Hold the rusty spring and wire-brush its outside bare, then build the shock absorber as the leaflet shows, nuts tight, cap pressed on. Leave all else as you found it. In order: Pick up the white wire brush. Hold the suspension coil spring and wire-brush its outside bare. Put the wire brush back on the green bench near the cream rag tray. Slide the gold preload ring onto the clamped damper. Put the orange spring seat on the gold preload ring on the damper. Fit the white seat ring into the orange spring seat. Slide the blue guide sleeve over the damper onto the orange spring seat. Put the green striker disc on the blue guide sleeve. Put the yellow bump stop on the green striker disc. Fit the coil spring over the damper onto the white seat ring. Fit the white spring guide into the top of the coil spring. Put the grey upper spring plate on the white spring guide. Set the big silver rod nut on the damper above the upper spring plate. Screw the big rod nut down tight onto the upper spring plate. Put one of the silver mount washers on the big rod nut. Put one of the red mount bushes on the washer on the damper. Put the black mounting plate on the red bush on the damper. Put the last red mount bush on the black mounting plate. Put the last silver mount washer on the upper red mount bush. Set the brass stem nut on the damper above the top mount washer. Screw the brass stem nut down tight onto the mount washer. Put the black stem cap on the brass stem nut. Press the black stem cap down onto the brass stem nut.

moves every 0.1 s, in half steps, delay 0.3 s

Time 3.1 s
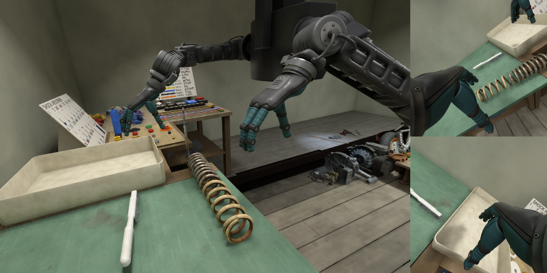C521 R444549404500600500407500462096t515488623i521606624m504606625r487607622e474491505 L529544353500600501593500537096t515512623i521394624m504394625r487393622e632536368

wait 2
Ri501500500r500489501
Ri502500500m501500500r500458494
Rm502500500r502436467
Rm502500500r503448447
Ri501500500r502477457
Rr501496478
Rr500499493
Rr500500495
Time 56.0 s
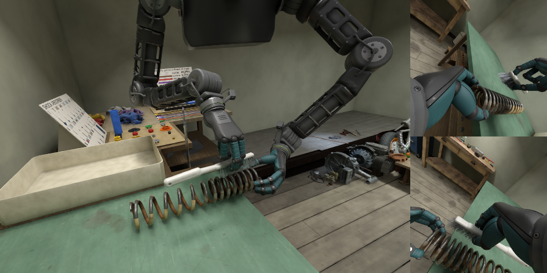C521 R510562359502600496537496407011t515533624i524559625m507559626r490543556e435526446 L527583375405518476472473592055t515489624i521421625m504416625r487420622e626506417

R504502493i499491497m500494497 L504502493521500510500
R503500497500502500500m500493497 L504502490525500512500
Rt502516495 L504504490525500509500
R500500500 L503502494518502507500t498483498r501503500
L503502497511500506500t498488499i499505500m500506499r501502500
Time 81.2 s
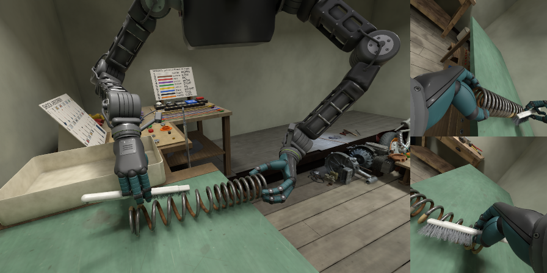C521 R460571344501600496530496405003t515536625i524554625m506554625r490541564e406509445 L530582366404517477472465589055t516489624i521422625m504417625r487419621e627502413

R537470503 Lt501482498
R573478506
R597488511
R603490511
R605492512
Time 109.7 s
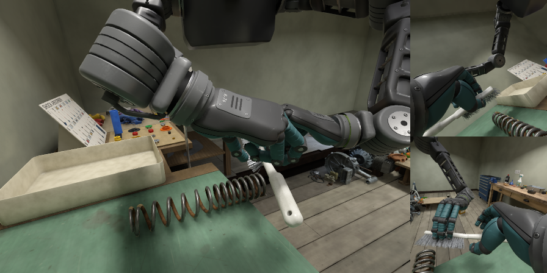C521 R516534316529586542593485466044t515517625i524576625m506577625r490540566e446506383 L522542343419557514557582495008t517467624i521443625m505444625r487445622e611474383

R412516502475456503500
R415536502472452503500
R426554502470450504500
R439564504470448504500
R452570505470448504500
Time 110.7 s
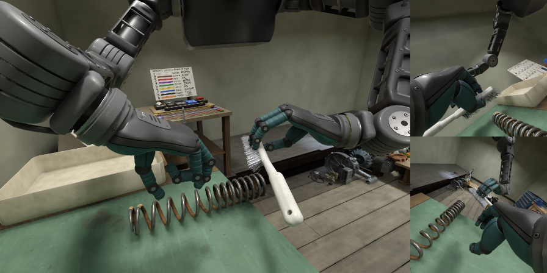C521 R482549314502599511589493545044t515517625i524576625m506577625r490540566e437499379 L522542343419557514557582495008t517467624i522443625m505444625r487445622e611474383

R496510501
R499504499499498501500
R500500500
hold
hold
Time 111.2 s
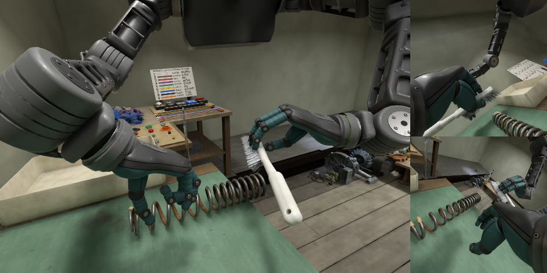C521 R478557314500600500580500561044t515517625i524576625m506577625r490540566e436500379 L522542343419557514557582495008t516467624i522443625m505444625r487445622e611474383

L499504499501496496500
L494508497503492489500
L490512496504486482500t498473489i498518492m500508496
L487516493506480477500e513470496
L486520491507478473500e514470497
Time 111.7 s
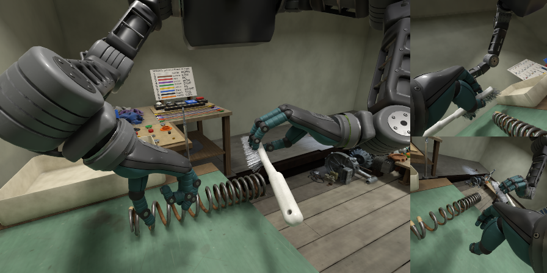C521 R478556314500600500579500561044t515517625i524576625m506577625r490540566e436500380 L521543342421559513559580497008t516467624i522443625m505444625r487445622e612473383

L483522491506478472500e513472499
L483520491506476472500e509476497
L483520491507476470500
L483522491507476470500
L482522493506476472500
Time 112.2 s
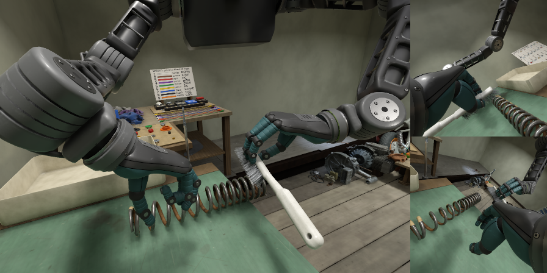C521 R478557314500600500579500561044t515517625i524576625m506577625r490540566e436500380 L518549340435576504575564514008t515467624i520443625m504444625r487445622e615466382

L483522491506476472500
L482522490507476470500r500502500
L482522490507476470500
L482524490506476472500
L482526490506476472500r501504499
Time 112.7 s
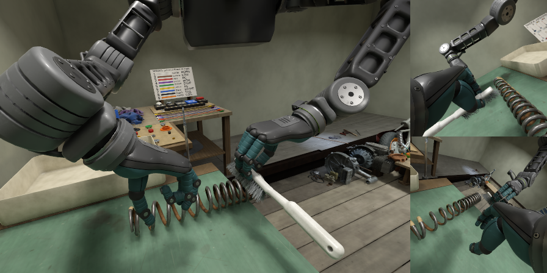C521 R478557314500600500579500561044t515517625i524576625m506577625r490540566e436500380 L514556338458591497584540536008t515467624i520443625m504444625r487445622e613464381

L482528490507476470500
L483536489506478472500
L485546490505480476500
L489552494504484482500
L493552496503490486500
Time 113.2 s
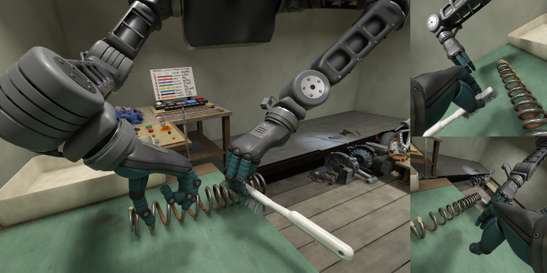C521 R478557314500600500579500561044t515517625i524576625m506577625r490540566e436500380 L511562336482598497582516555008t515467624i520443625m504444625r487445623e608469380

L496552496500494492500
L499552499
L500544500
L501532499
L499516499
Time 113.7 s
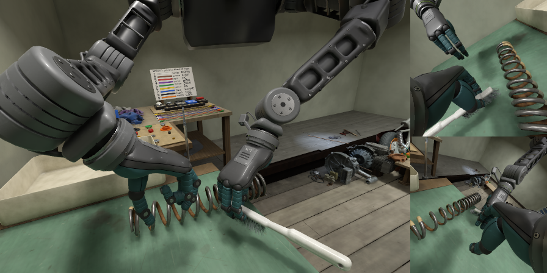C521 R478556314500600500579500561044t515517625i524576625m506577625r490540566e436500380 L508577334498600500576502565008t515467624i520443625m504444625r487445623e596479381

L500506500
hold
hold
hold
hold
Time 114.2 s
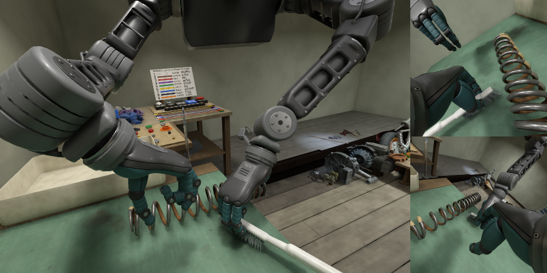C521 R478557314500600500579500561044t515517625i524576625m506577625r490540566e436500380 L508584334498600499576502565008t515467624i520443625m504444625r487445623e594482382

L500504500
L500510500
L500512500
L500510500
L500506500
Lt499479492i500514494m500506497
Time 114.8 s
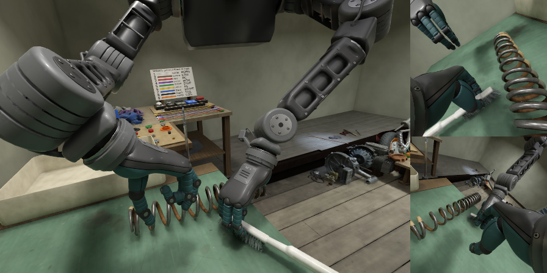C521 R478557314500600500579500561044t515517625i524576625m506577625r490540566e436500380 L508585334498600499576502565008t515467624i520443625m504444625r487445623e593483382

Lt499493498i500505498m500502499r500501500
Lt500501500i500499500m500499500r500499500
Lt500503500i500497500m500497500r500496500
Lt500504500i500495500m500495500r500495500
Lt500515500i500483500m500481500r500481499
Lt500515500i501483500m500484500r500484499
Lt500510500i501488500m500487500r500489499
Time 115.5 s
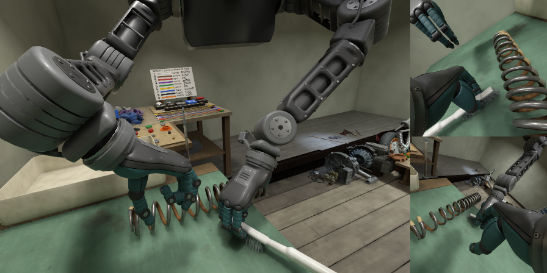C521 R478557314500600500579500561044t515517625i524576625m506577625r490540566e436500380 L508586334498600499576502565014t515470624i520440625m504441625r487443623e593484383

Lm500496500r500494499
hold
Lt500499500
hold
hold
